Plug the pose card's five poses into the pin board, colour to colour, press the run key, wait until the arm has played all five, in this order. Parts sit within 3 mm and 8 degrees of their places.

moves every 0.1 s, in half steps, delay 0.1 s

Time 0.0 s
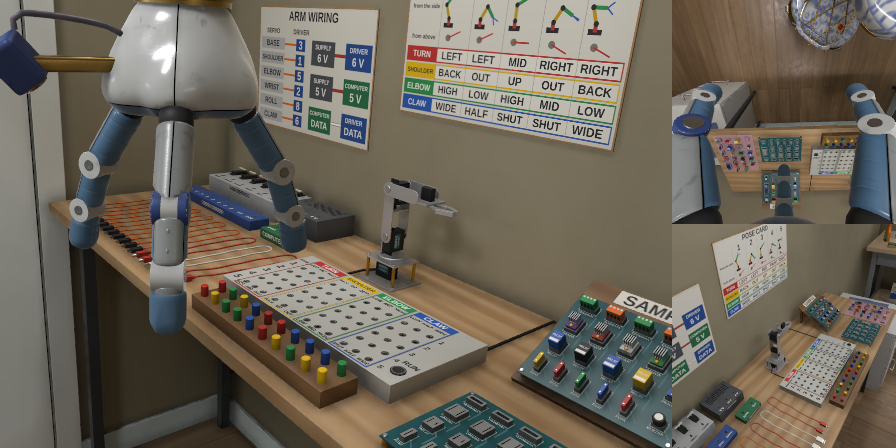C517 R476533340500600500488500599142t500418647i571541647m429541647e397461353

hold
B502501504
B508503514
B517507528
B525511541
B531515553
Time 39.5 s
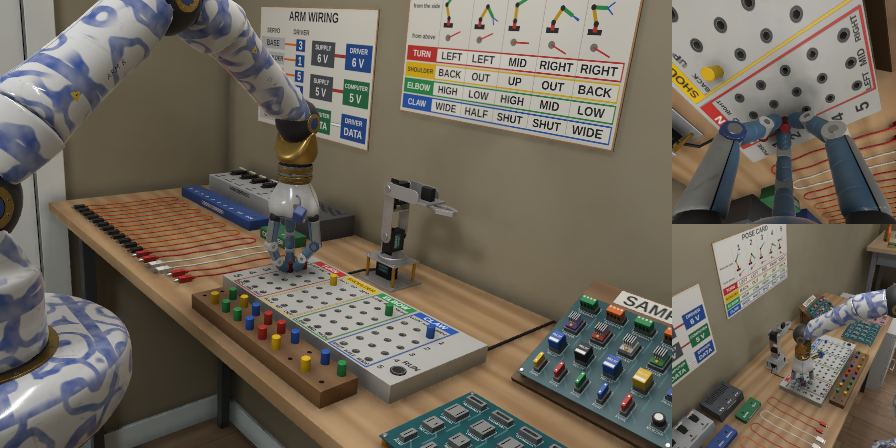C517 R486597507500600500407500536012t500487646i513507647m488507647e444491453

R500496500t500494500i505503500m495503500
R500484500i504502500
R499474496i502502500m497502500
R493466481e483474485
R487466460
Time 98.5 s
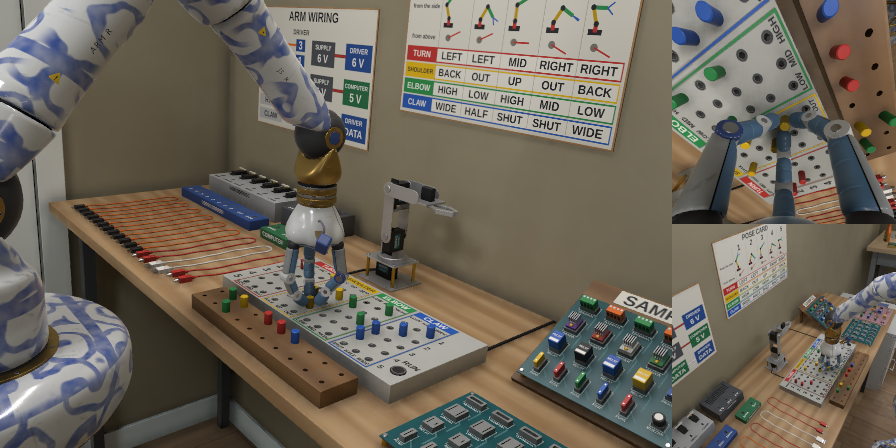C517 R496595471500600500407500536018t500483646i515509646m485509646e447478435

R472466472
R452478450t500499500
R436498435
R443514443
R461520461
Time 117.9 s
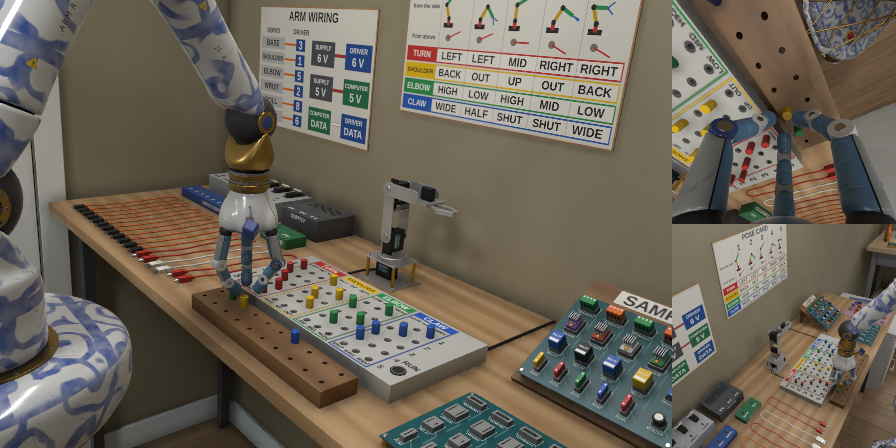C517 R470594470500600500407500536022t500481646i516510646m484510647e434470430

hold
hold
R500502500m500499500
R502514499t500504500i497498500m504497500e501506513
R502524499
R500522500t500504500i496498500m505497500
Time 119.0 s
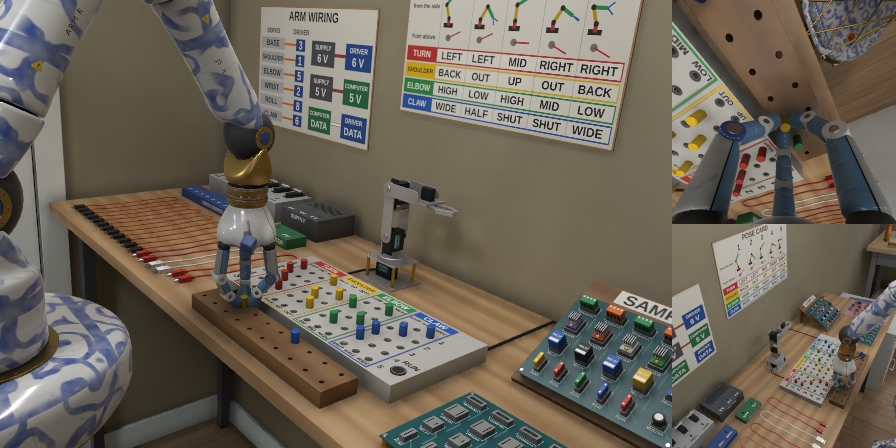C517 R470598470500600500407500536010t500488647i512507647m489506647e435472433

R499488498t500507496i489494494m512493493
R500472500t500510494i484491490m516490490
R500454500i485492491m515491491
R503442501i485492491
R514450508t500510494i485492491m515493491
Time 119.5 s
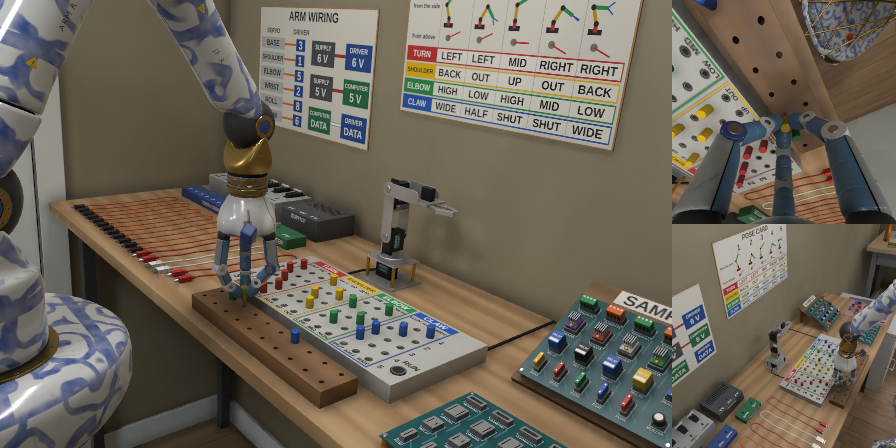C517 R470589470500600500407500536007t500489646i511506646m490505646e431468428

R526470516t500511494i483491490m516492490
R543492526
R550506530
R542526524
R525538514
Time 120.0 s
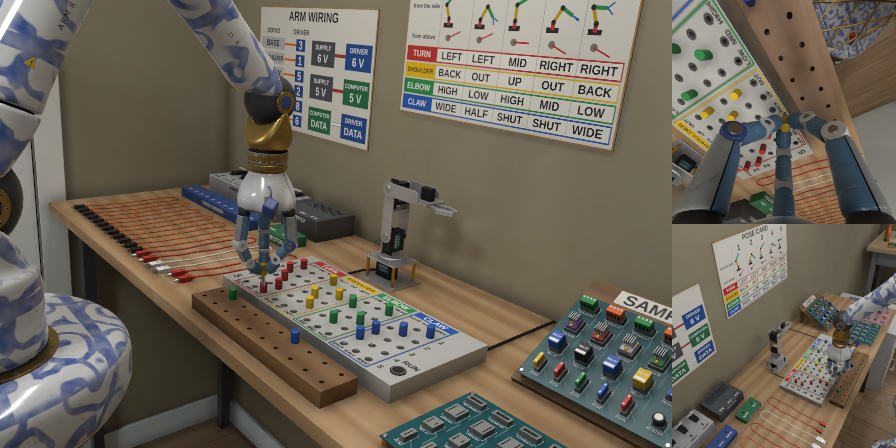C517 R480586475500600500407500536007t500490646i511506646m491505646e437472432

R510530505
hold
R500500500
hold
hold
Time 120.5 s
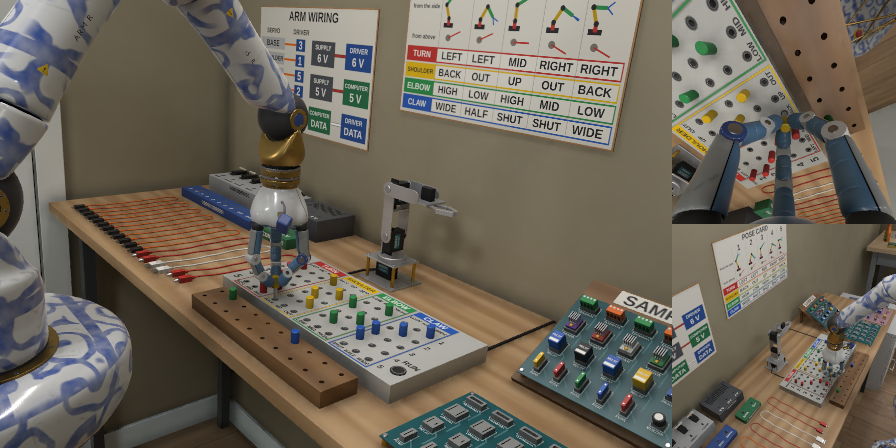C517 R482591476500600500407500536007t500490646i511506646m491505646e439474434

R500502500
R499504503m517493490
R499508503
R500510500
R500510500
R500510500
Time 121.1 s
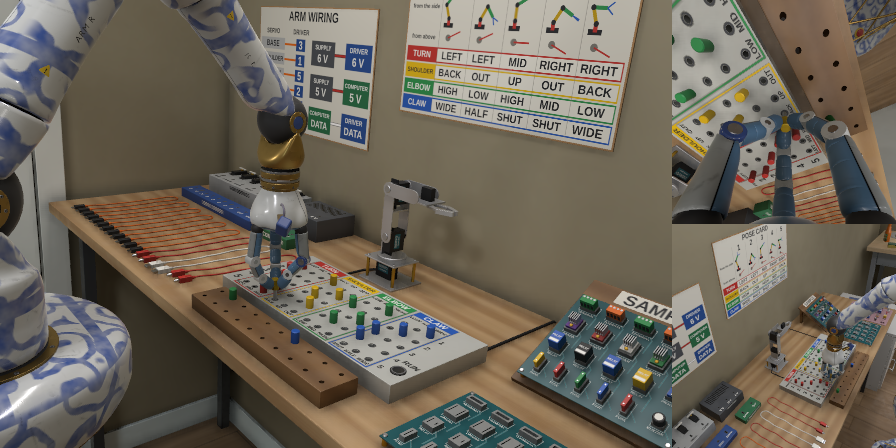C517 R482593477500600500407500536007t500490646i511506646m491505646e440475435

R500512500
R500512500
R500512500
R500510500
R502510499
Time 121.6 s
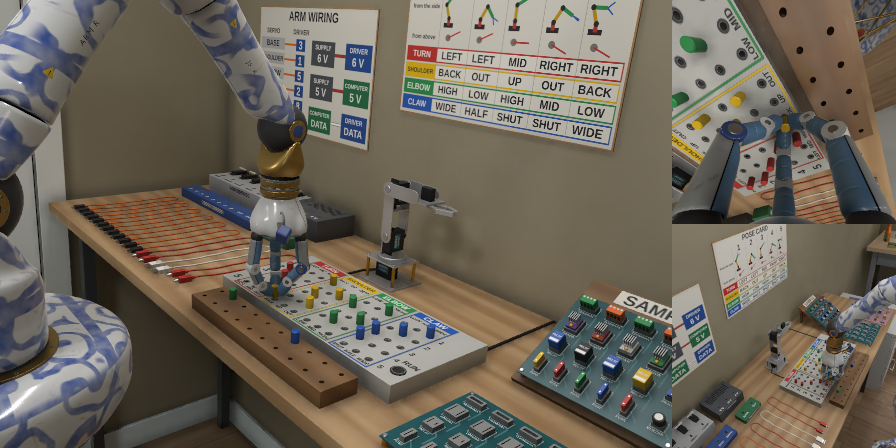C517 R482596477500600500407500536007t500490646i511506646m491505646e441476437

R502508499
R500504500
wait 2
Rt500508496i488494493m512495493
R500500500t500502499i496498498m504499498
Rt500499500i501500500m499500500
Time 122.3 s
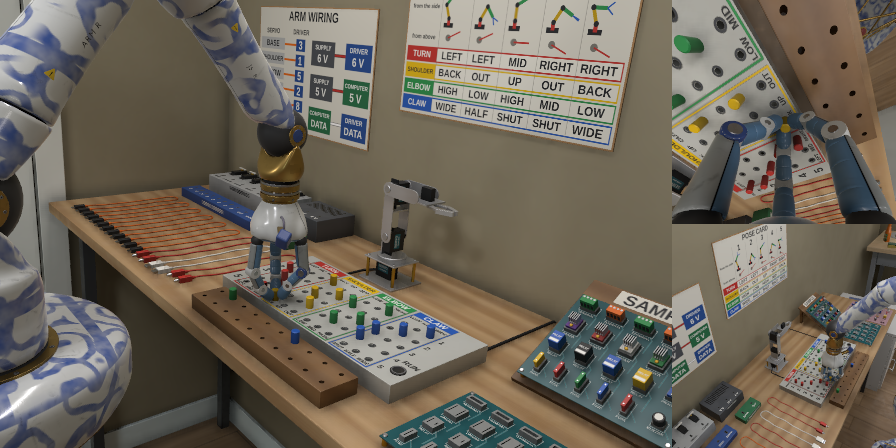C517 R482597477500600500407500536007t500489646i512507646m490505646e441476437

Rt500499500i501501500m499501500
R500500500t500498500i501501500m499501500
R500496500t500498500i502501500m498501500
R500488500t500494500i504502500m495503500
R497476499i504502500m495503500
R485466500i502501500
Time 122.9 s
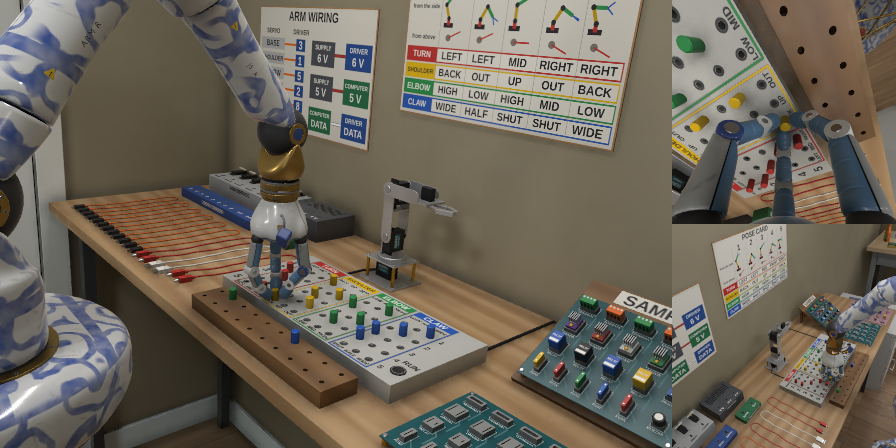C517 R482595477500600500407500536019t500483646i516509646m485508646e440475436

R470464499
R444480500
R426500499m500501500e459482495
R433514498t500499500
R454520499
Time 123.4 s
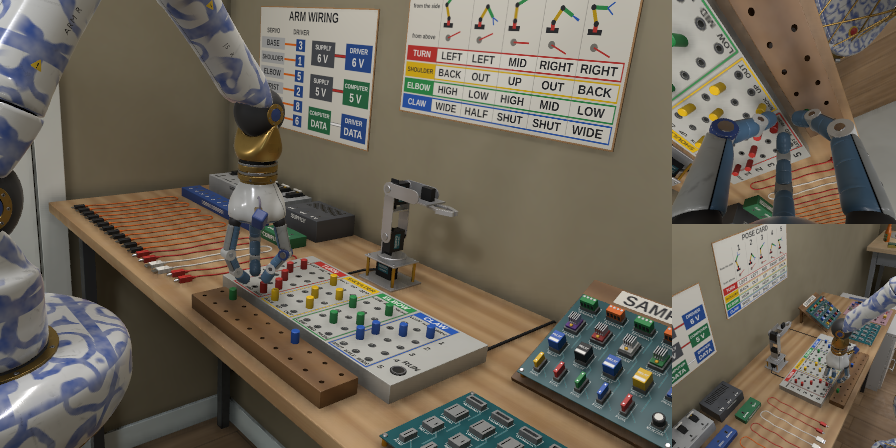C517 R469591477500600500407500536022t500482646i517509646m484509646e431470433

R478516500
hold
hold
hold
R501512497t500504500i496498500m504497500
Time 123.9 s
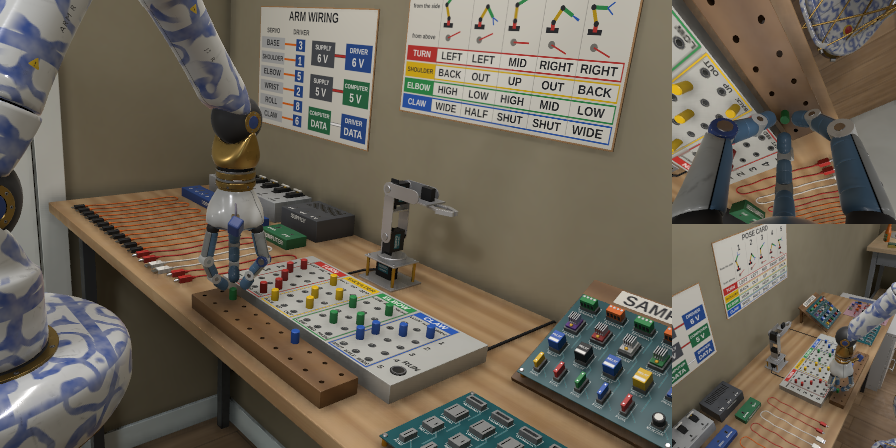C517 R465594477500600500407500536022t500481646i517509646m484510646e431471434

R499524498
R500522500t500504500i496498500
R500512500t500504500i496498500m504498500
Rt500504500i496498500m504498500
R500502500t500504500i496498500m504498500
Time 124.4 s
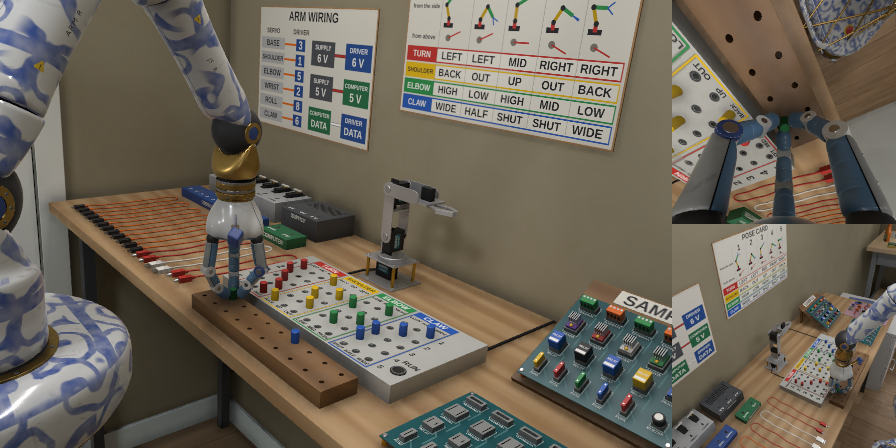C517 R465598477500600500407500536010t500487647i511507647m489506647e433472436

Ri499500500m500500499
R502498499t500504498i493496496m507496496
R502486499t500508495i487493492m513493492
R500472500t500512493i483490489m518490489
R500454500t500511494m517491490
R502444499
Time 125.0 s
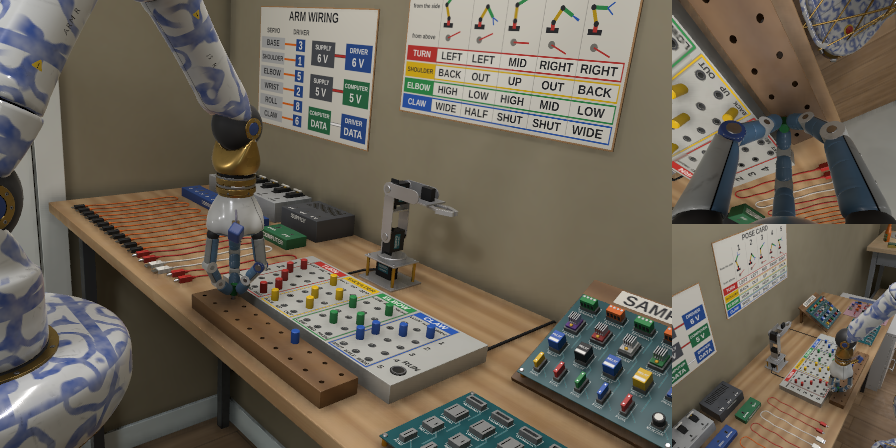C517 R465594476500600500407500536007t500489646i510506646m490505646e431470433

R516452492m516492490
R533468481
R555484470
R569494462
R575500460
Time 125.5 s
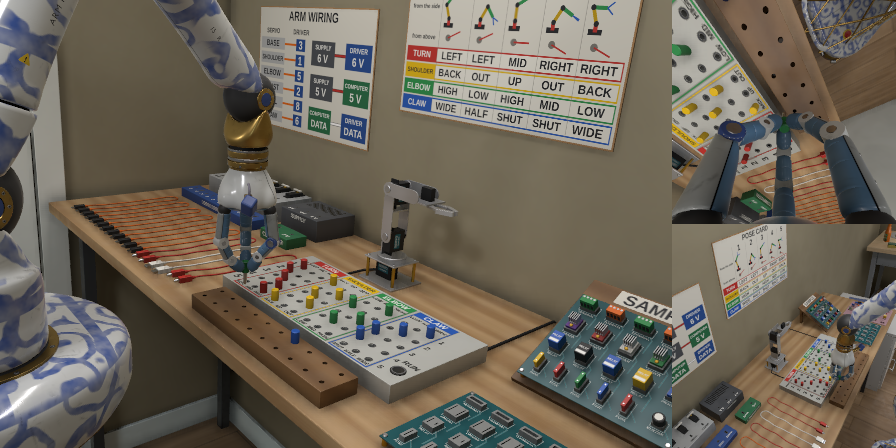C517 R473585472500600500407500536007t500489646i511506646m490505646e433468427

R575502460
R575504460
R573510461e534514504
R555526470
R531538481
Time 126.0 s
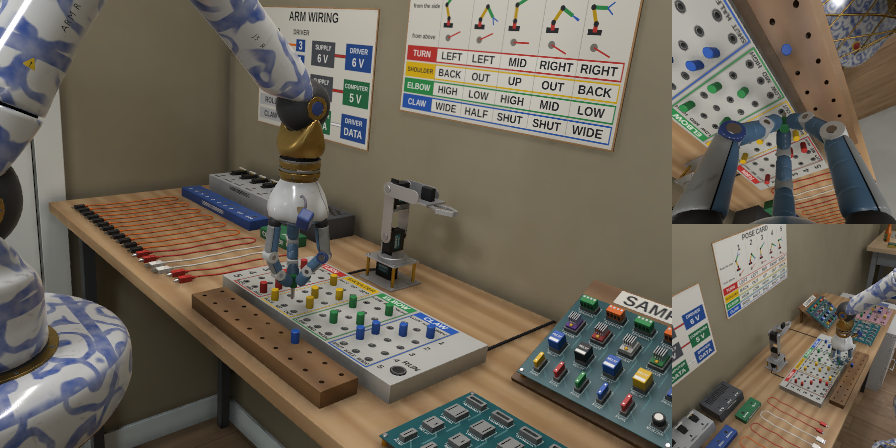C517 R493587461499600500407499536007t500489646i511506646m490505646e442472427

R513530490
hold
hold
hold
hold
